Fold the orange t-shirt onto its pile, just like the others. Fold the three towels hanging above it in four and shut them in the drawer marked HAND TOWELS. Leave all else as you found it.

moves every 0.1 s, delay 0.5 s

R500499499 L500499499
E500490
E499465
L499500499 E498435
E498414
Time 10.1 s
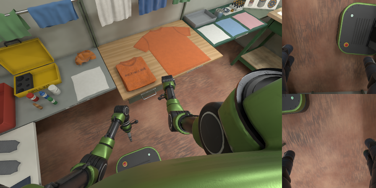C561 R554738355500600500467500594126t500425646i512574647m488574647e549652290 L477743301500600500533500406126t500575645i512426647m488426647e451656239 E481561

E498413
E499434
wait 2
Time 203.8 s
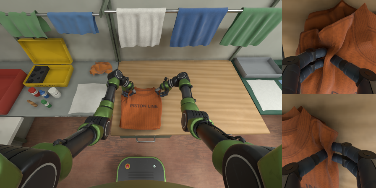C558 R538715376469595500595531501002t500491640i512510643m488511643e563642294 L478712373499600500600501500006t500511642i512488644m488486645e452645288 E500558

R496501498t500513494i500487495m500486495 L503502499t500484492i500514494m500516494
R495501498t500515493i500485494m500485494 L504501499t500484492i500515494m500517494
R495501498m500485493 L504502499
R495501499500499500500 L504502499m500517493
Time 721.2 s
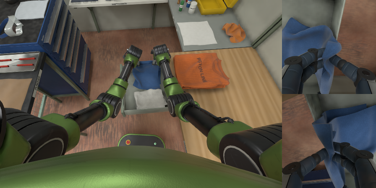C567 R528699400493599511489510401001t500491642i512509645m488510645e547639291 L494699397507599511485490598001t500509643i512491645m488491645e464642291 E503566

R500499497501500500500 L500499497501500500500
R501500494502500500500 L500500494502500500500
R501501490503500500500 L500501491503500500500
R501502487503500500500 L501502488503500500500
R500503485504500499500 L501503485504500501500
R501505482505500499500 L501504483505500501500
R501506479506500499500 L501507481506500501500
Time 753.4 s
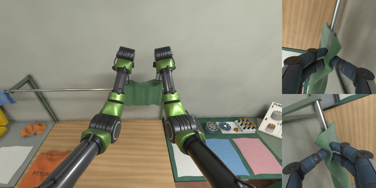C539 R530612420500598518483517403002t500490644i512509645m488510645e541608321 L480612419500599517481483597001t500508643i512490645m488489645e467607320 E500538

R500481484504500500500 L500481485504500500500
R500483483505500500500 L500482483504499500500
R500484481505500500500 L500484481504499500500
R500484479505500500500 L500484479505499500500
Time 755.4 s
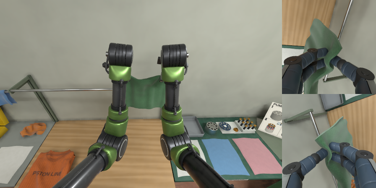C539 R530587385500590543484542411002t500490644i512508645m488509645e536622313 L481587385499591542480459589001t500508643i512490645m488490645e473621312 E500538

R503522474499502499500 L504523478499502500500
R504521477499503500500 L505522484
R505519481499503500500 L505520490499502500500
R505518485499503500500 L506519495499502499500
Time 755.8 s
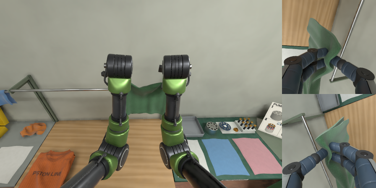C539 R531592374501590543483543411002t500490644i512508645m488509645e535629308 L481592375500590543480458589001t500508643i512490645m488490645e474628307 E500538

R506517488499503500500 L508518498499503499500
R507517489499504500500 L509517499499503499500
R509516490499504500500 L511516500498504500500
R510516490498505500500 L512516501498504500500
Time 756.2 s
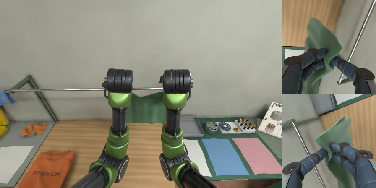C538 R533600366502590542480542411002t500490644i512508645m488509645e536637302 L483600368502590543482458589001t500508643i512490645m488490645e474636300 E500538

R512516491498505499500 L514517502498505499500
R513517492498506499500 L516516503499505499500
R514517493498506499500 L517515504498505499500m500509496
R515516493498506500500t500512494 L517515504498505499500
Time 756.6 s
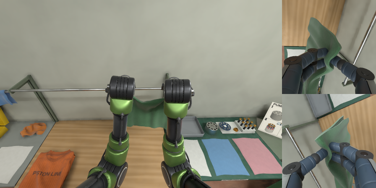C539 R535606362504591541477541412002t500490644i512508645m488509645e537643296 L486607367504591541485460590001t500508643i512490645m488490645e473641295 E500538

R515514494498506500500 L517514506498505499500
R514513495498506500500 L516513506498505500500
R513512496498506500500 L515511507498505500500
R512511497498505500500 L513509506498505500500
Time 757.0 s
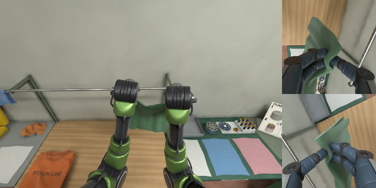C538 R539612359507592539471539413002t500490644i512508645m488509645e539647292 L491613369507592539490462592001t500508643i512490645m488490645e472643293 E500538

R510509497498505500500 L512508506499504499500
R508507498498504499500 L510507506499503499500
R506506498499503499500 L508505505499503499500
R505504499499502500500 L506503504
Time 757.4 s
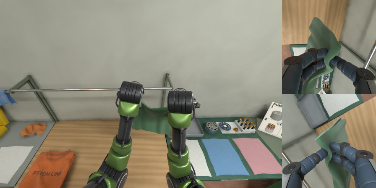C538 R545618358510593536465537414002t500490644i512508645m488509645e542650288 L497618371509593535495465594001t500508643i512490645m488490645e473644291 E500538

R504503499499502500500 L504502502
L503502500500501500500
R501501498
R500500498 L500500499
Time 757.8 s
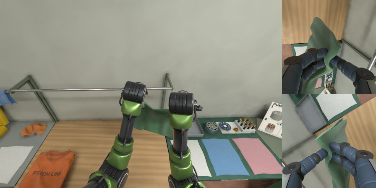C538 R549621357512594533460535415002t500490644i512508645m488509645e544652286 L502622374511594533500467594001t500508643i512490645m488490645e473644292 E500538

hold
hold
hold
hold
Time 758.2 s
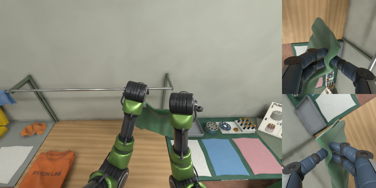C539 R550622357512594532458534416002t500490644i512508645m488509645e545652286 L504623375512594532501468595001t500508643i512490645m488490645e474644292 E500538

hold
hold
hold
hold
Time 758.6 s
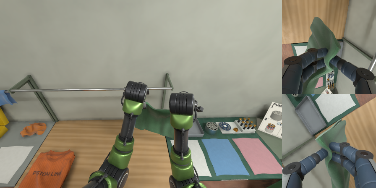C538 R550623357513594532458534416002t500490644i512508645m488509645e545652286 L504623375512594532501468595001t500508643i512490645m488490645e474644292 E500538

hold
hold
hold
hold
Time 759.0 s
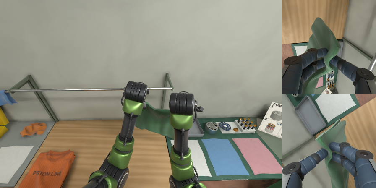C538 R550623357513594532458534416002t500490644i512508645m488509645e545652286 L504623375512594532501468595001t500508643i512490645m488490645e474644292 E500538

hold
hold
hold
hold
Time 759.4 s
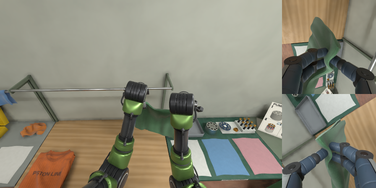C538 R550623357513594532458534416002t500490644i512508645m488509645e545652286 L504623375512594532501468595001t500508643i512490645m488490645e474644292 E500538

hold
hold
hold
hold
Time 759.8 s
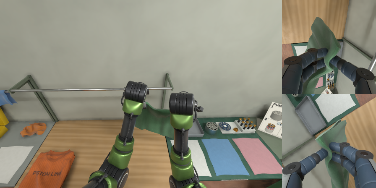C538 R550623357513594532458534416002t500490644i512508645m488509645e545652286 L504623375512594532501468595001t500508643i512490645m488490645e474644292 E500538

hold
hold
hold
hold
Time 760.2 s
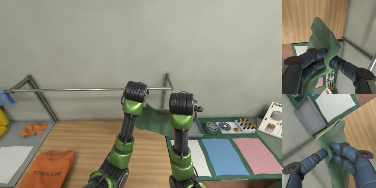C538 R550623357513594532458534416002t500490644i512508645m488509645e545652286 L504623375512594532501468595001t500508643i512490645m488490645e474644292 E500538

hold
hold
hold
hold
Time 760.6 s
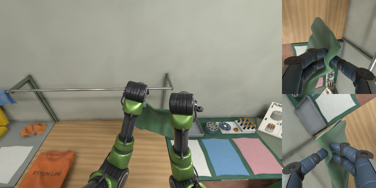C538 R550623357513594532458534416002t500490644i512508645m488509645e545652286 L504623375512594532501468595001t500508643i512490645m488490645e474644292 E500538

B500505500
B500516500
B499530500
B499542501
B499551501
B499557501
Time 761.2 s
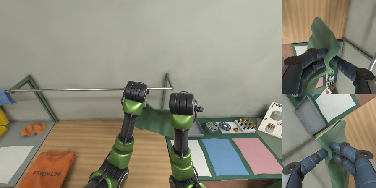C538 R550623357513594532458534416002t500490644i512508645m488509645e545652286 L504623375512594532501468595001t500508643i512490645m488490645e474644292 E500538

B499559501
B499558501
B499553501
B499545501
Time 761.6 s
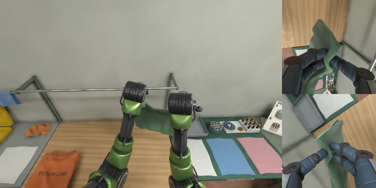C539 R548623357512594532458534416002t500490644i512508645m488509645e544652286 L502623375512594532502468595001t500508643i512490645m488490645e473644292 E500538

B499534501
B499522501
B500510500
hold
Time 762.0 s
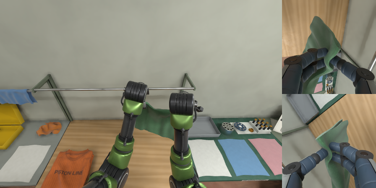C538 R551622357513594532459534416002t500490644i512508645m488509645e547652286 L504623375513594532501468595001t500508643i512490645m488490645e476644292 E500538

hold
L503499499
hold
hold
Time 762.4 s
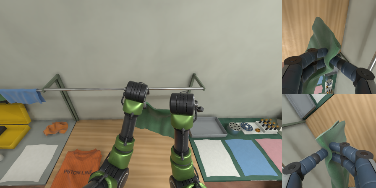C538 R551622357513594532459534416002t500490644i512508645m488509645e548652286 L505623375513594532501468595001t500508643i512490645m488490645e477644292 E500538

hold
hold
hold
hold
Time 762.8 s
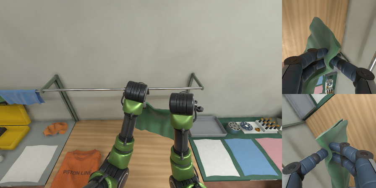C539 R550623357512594532458534416002t500490644i512508645m488509645e543652285 L503623375512594532502468595001t500508643i512490645m488490645e472644292 E500538

hold
hold
hold
hold
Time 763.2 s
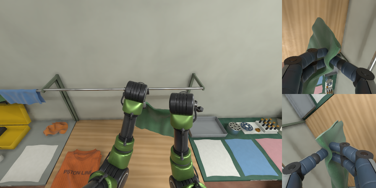C538 R550622357513594532459534416002t500490644i512508645m488509645e546652286 L504623375512594532501468595001t500508643i512490645m488490645e475644292 E500538

hold
R499502498 L499502498
R500507498e500507501 L500507498e500507501
R500513499e500514501 L500513499e500514501
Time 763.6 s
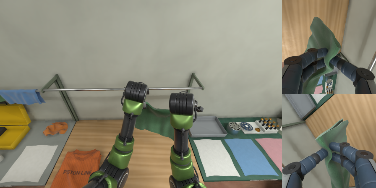C539 R550623357513594532458534416002t500490644i512508645m488509645e544652286 L504623375512594532501468595001t500508643i512490645m488490645e473644292 E500538

R500518499e500520503 L500518499e500520502
R499523499e500523501 L499523499e500523501
R499528499e501527497 L499528499e499527499
R499530498e501528496 L499530498e498528498
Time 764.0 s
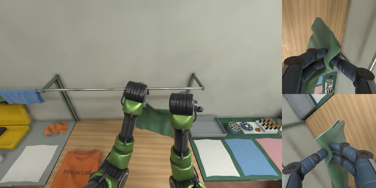C538 R550623357513594532458534416002t500490644i512508645m488509645e545653285 L504623375512594532501468595001t500508643i512490645m488490645e474644292 E500538

R499528498e501527498 L499527498e499527499
R500526498e501526499 L500526498e499526500
R500524499e500524501 L500524499e500524501
R500524499e500524501 L500525499e500524501
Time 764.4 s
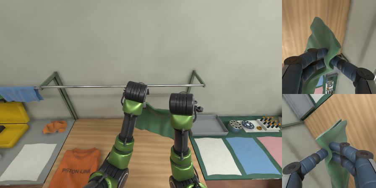C538 R550623357513594532458534416002t500490644i512508645m488509645e545651286 L504623375512594532501468595001t500508643i512490645m488490645e474643292 E500538

R499525499e500525501 L499525499e499525501
R499524499e500525502 L499524499e500525501
R499524498e500525501 L499524498e500525501
R499523498e500524502 L499523498e500524502
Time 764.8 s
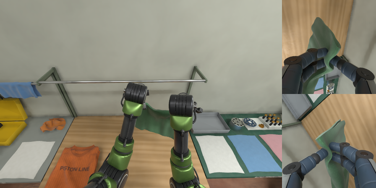C538 R550624357513594532459534416002t500490644i512508645m488509645e545652284 L504624375512594532501467595001t500508643i512490645m488490645e473643291 E500538

R500524498e500525501 L500524498e500525501
R500525499e500525501 L500525499e500525501
R500525499e500525500 L500525499e500525501
R499525499e500525500 L499525499e499525501
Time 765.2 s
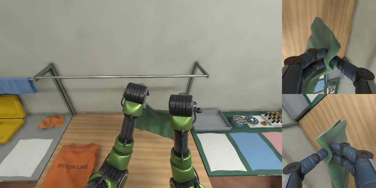C539 R550624357513594532458534416002t500490644i512508645m488509645e545652284 L504624375512594532501468595001t500508643i512490645m488490645e473643291 E500538

R499524499e500525501 L499524499e500525501
R499525499e500525501 L499524498e500525501
R500524498e500525501 L500524498e500525501
R500525498e500525500 L500525499e500525501
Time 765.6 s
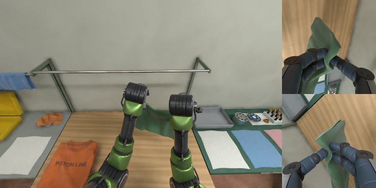C538 R550624357513594532458534416002t500490644i512508645m488509645e545652284 L504624375512594532501468595001t500508643i512490645m488490645e473643291 E500538

R500524498e500525501 L500524499e500524501
R499523499e500524502 L499523499e500524501
R499521499e499523504 L499521499e500523502
R499517499e499520506 L499517499e501520504
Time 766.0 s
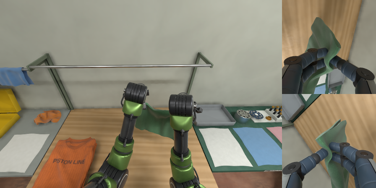C538 R550624357513594532458534416002t500490644i512508645m488509645e545653284 L504624375512594532501468595001t500508643i512490645m488490645e473644291 E500538

R500511499e499514505 L500511499e501514503
R500505499 L500505498
hold
hold
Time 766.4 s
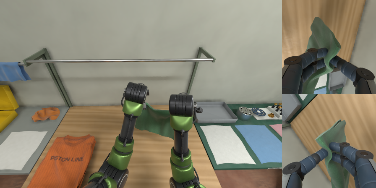C538 R550624357513594532458534416002t500490644i512508645m488509645e545652285 L504624375512594532501468595001t500508643i512490645m488490645e473643291 E500538

hold
L499500499
hold
hold
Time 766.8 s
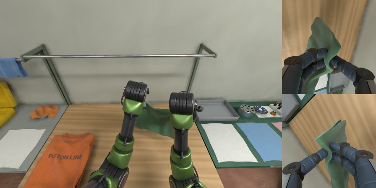C539 R550622357513594532458534416002t500490644i512508645m488509645e545652286 L504622375512594532501467595001t500508643i512490645m488490645e474643292 E500538

hold
hold
hold
hold
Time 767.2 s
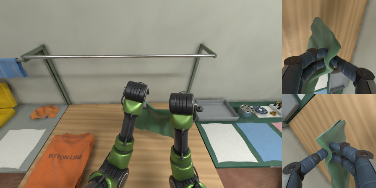C538 R550623357513594532458534416002t500490644i512508645m488509645e545652286 L504623375512594532501468595001t500508643i512490645m488490645e474644292 E500538

hold
hold
hold
hold
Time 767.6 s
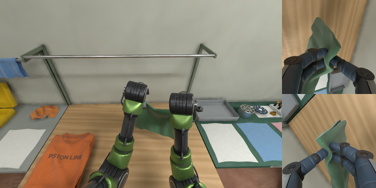C538 R550623357513594532458534416002t500490644i512508645m488509645e545652286 L504623375512594532501468595001t500508643i512490645m488490645e474644292 E500538

hold
hold
hold
R501499499 L501499500
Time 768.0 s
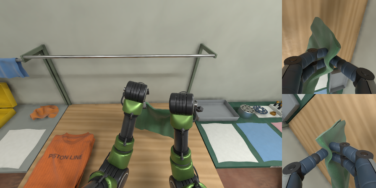C538 R550623357513594532458534416002t500490644i512508645m488509645e545652286 L504623375512594532501468595001t500508643i512490645m488490645e474644292 E500538

R503499498 L504499501
R507499498499501500500 L508499502499501500500
R511500499499502501500 L513499504499502501500
R515500499498503501500 L518500506498503501500
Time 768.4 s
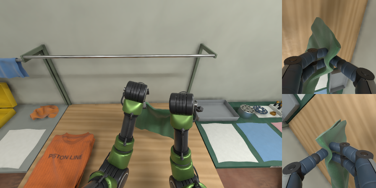C538 R550623357513594532458534416002t500490644i512508645m488509645e545652286 L504623375512594532501468595001t500508643i512490645m488490645e474644292 E500538

R519500499498504501500 L522500508498503501500
R523501499497504501500 L526501509497503501500
R525501500497504502500 L530501510497503501500
R528502500497505502500 L534502511497504501500
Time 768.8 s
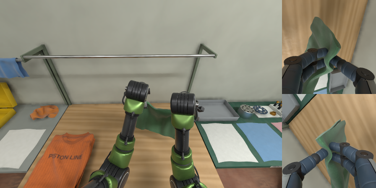C538 R552623357513594531458533416002t500490644i512508645m488509645e546652286 L505623376512594531502468595001t500508643i512490645m488490645e474643293 E500538

R531503500497506502500 L537502511497505501500
R533505499496507502500 L539504512497506502500
R533506499496507501500 L541505511497506502500
R533507499497506501500 L540507511497506501500
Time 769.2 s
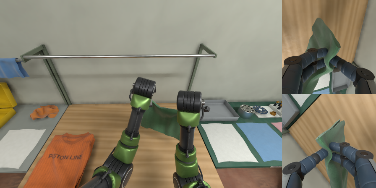C538 R559623357513595527454530417002t500490644i512508645m488509645e549652288 L514623379512595528506471596001t500508643i512490645m488490645e478639295 E500538

R532509500497506501500 L539508510497505501500
R530510499497506501500 L536510509497505500500
R527511499497506501500 L534511508498505500500
R525512499498506501500 L530512507498505500500
